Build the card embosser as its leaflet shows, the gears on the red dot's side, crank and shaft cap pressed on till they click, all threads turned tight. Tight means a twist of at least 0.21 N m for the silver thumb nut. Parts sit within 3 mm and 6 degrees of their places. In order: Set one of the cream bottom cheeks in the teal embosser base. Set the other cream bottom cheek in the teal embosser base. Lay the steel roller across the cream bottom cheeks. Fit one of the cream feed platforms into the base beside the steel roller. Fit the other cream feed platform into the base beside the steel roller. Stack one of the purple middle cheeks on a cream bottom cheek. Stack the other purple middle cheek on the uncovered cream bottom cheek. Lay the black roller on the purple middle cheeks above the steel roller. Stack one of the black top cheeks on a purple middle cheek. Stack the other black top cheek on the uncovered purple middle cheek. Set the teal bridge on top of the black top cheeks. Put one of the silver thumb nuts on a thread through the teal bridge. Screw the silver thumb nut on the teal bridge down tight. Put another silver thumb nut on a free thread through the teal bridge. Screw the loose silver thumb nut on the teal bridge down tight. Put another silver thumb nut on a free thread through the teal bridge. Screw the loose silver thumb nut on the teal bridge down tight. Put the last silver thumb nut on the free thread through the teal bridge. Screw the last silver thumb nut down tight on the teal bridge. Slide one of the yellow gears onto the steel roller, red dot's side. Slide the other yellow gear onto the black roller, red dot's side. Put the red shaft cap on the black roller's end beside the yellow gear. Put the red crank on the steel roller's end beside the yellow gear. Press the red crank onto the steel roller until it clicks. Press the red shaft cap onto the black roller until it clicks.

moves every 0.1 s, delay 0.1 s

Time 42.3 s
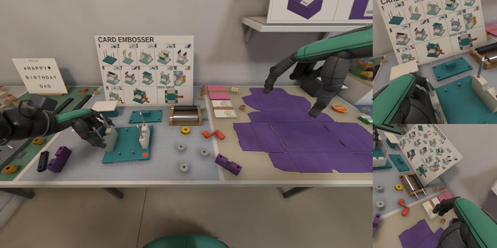C546 R555536307500600500453500588082t515497624i524592626m506597625r490540566l479539560e624525236 L433576316542591504508501400051t516498624i515409625m506455563r490457556l478458551e369520218 E500532

Rt500512500i500489500m500488500 Lt500502500i500498500
Rt500512500i500488500m500488500 Lt500505500i500495500m500500502r500501501l500501501
Rt500512500i500495500m501488500 Lm500501506r500500503l500501504
Rt500504500i500495500m501495500 Lt500502500r500502506l500501503
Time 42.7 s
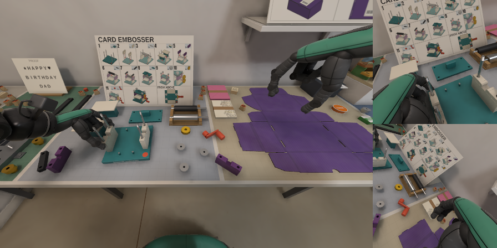C546 R555536307500600500453500588054t515511625i524578626m506582625r490540566l479539560e624525236 L433576316542591504508501400056t515502624i514406625m506455564r490458557l478459552e369520218 E500532

Rt500503500m500496500 Lm500500506r500501503l501501505
Rt500503500m500498500 Lm500500506r500503504l501501504
Rt500505499i500497499m500496499 Lr500502503l501501504
Rt501519496i499490498m500490497r500501498l500501498 Lr500501503
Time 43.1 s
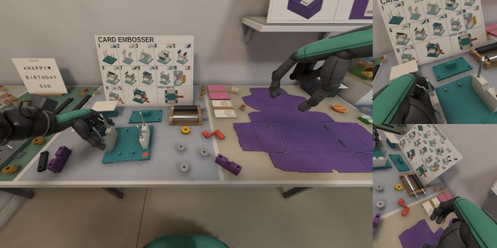C546 R555536307500600500453500588045t515516625i524575626m506576625r490540566l479539560e624525236 L433576316542591504508501400058t515503624i514404625m506456571r490459562l478460557e369520218 E500532

Rt500503500i500499500m500498500r500501500l500501500 Lm500500501r500500502
R499500501t500496501i500503501m500503501 L500497500l500500501
R491503506500502500500t499491502r500500501 L500486500r500499502
R482506512500505500500 L500472501
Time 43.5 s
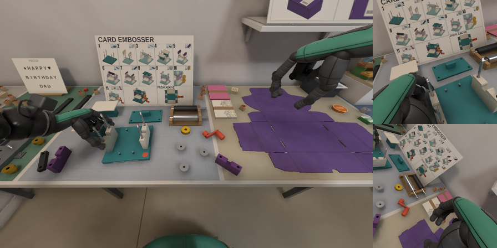C546 R555536308500600500453500588037t515521624i523574625m506574625r490541566l478540559e624525236 L433575316542591504508501400057t515502624i514404625m506456574r490460565l479461559e369520218 E500532

R472511518500507500500 L500458501
R466514521500508500500 L499451500
R464516523500509500500 L498455497500504502500
R463517523501509500500 L496464494501509505500
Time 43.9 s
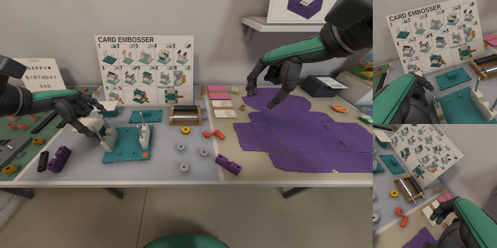C546 R543541315500600500462501593041t515519625i523575626m507575625r490541566l478540560e620526249 L432558316541591504507501400057t515502624i514404625m506456574r490460566l478461560e369518217 E500532

R463519524501509500500 L491479489502513507500
R464520523501509500500 L484492483502515508500
R464521523501509500500 L478502474502516509500e507488467
R464521523501509500500 L473506468503516509500e511490460
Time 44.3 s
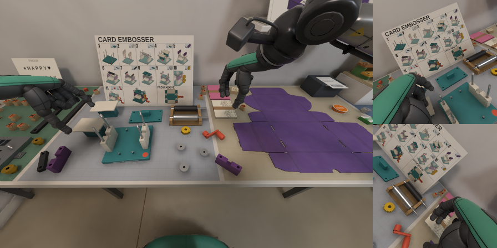C546 R528549325501600500475500597041t515519625i523575626m507575625r490541566l478540560e610527266 L427551310531595500489503401057t515502624i514404625m506456574r490460566l478461560e370516212 E500532

R465522522500509500500e467501530 L470507465503516509500
R465524522500509500500 L468506464502517509500
R466524522501509500500 L469504465502517510500
R467526522501508500500 L470503466502517510500
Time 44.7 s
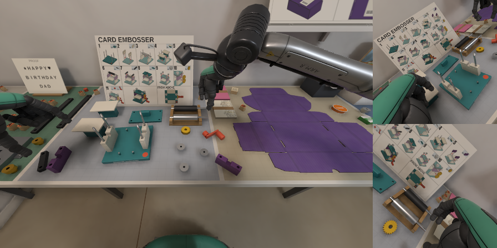C546 R514559335501600499487501599041t515519625i523575626m507575625r490541566l478540560e596528279 L414554296518598498466505406057t515502624i514404625m506456574r490460566l478461560e375513195 E500532

R468525521501508501500 L472501467502517510500
R470524519500507501500 L473500469502516509500
R476520516500505501500 L476500473502514508500
R483516512500504501500 L481501478501511507500
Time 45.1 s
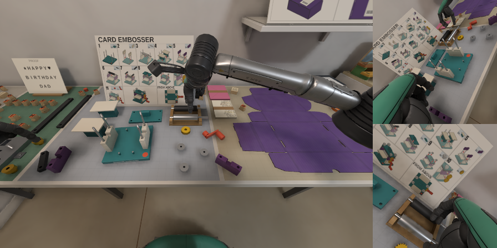C546 R502568343501600500497500600041t515519625i523575626m507575625r490541566l478540560e582532287 L403555284506600499447503415057t515502624i514404625m506456574r490460566l478461560e381515183 E500532

R491509506 L489501487500507504500
R497503502
R500499501501500500500
R501499500
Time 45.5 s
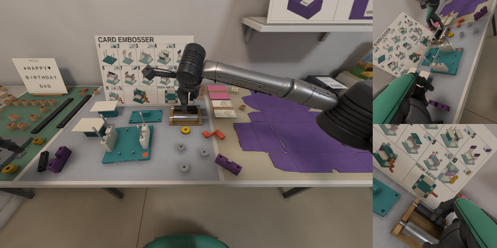C546 R498572346500600500500500600041t515519625i523575626m507575625r490541566l478540560e577533289 L398555279500600500438501421057t515502624i514404625m506456574r490460566l478461560e383517179 E500532

R501501500
R502510500
R503519499
R503523499500501500500
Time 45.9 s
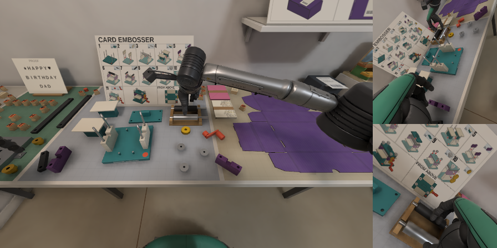C546 R498575346500600500500500600041t515519625i523575626m507575625r490541566l478540560e577534289 L398555279500600500438500421057t515502624i514404625m506456574r490460566l478461560e383517179 E500532

R502523500
R501522500 L500500499
R500519500
R500512499
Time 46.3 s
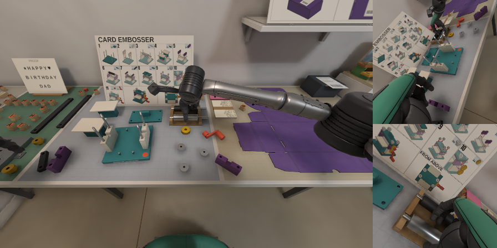C546 R499584346500600500501500600041t515519625i523575626m507575625r490541566l478540560e578538288 L398555279500600500438500421057t515502624i514404625m506456574r490460566l478461560e383517179 E500532

hold
hold
R500500501t500504500i500496500m500498500
R500501501t500507500i500494500m500495500
Ri500494500
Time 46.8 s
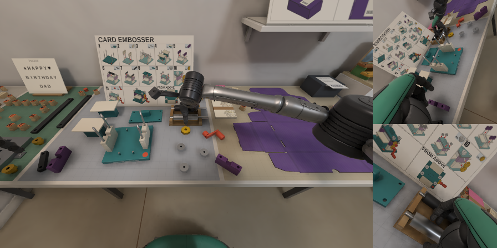C546 R499586346500600500501500600040t515519625i523574626m506574625r490541566l478540560e578539288 L398555279500600500438500421057t515502624i514404625m506456574r490460566l478461560e383517179 E500532

Rt500505500i500494500m500495500
Rt500505500i500494500m500495500
Rt500502500i500494500m500495500
R500500500t500499500i500494500m500495500
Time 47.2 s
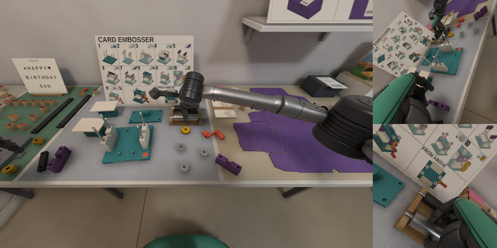C546 R499587346500600500501500600026t515526625i524566626m506568625r490541566l478540560e578539288 L398555279500600500438500421057t515502624i514404625m506456574r490460566l478461560e383517179 E500532

Ri500499499m500495500
Rt501509498i499495498m500498499
Rt502523493i499490496m499493496r500500497l501500498
Rt503534487i498483495m499488494
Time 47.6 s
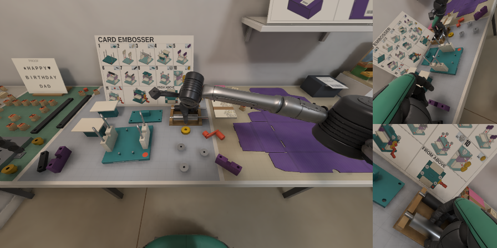C546 R499587346500600500501500600024t515525625i524564625m507564626r490541566l478540560e578539288 L398555279500600500438500421057t515502624i514404625m506456574r490460566l478461560e383517179 E500532

Rt504535485i497481493m499485493r500500497l501500497
Rr500500497
Rt504533486r500500497l500500498
R500497500r500500497l500500498
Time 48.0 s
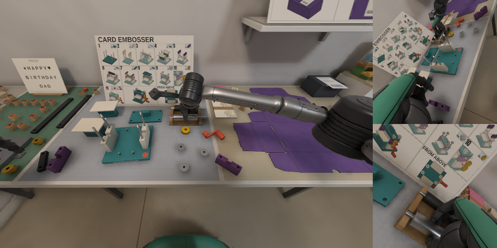C546 R499587346500600500501500600019t515530624i523563626m506564625r490540563l479540557e578539288 L398555279500600500438500421057t515502624i514404625m506456574r490460566l478461560e383517179 E500532

R500496500r500500497l500500498
hold
R500496499r500501497l500501498
hold
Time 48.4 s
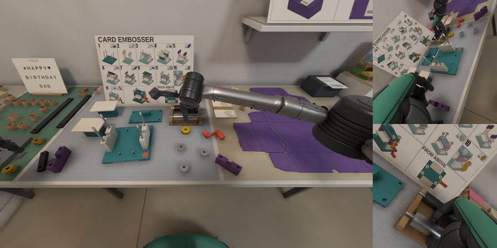C546 R499587346500600500501500600019t515530624i523564626m506564625r490540559l479540554e578539288 L398555279500600500438500421057t515502624i514404625m506456574r490460566l478461560e383517179 E500532

hold
R500484500500499500500r499501499l500501498
R499470499
R492457498499499500500
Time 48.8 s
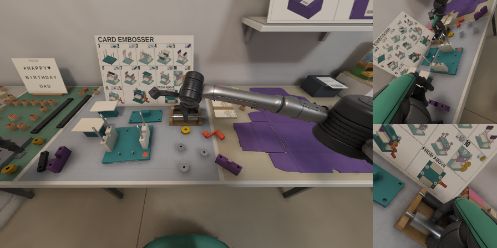C546 R499585346500600500501500600019t515530624i523564626m506564625r490541557l478541552e578538288 L398555278500600500438500421057t515502624i514404625m506456574r490460566l478461560e383517179 E500532

R483453494497499500500r500501499
R472453491495499500500
R464460487494499500500
R459468483494499500500
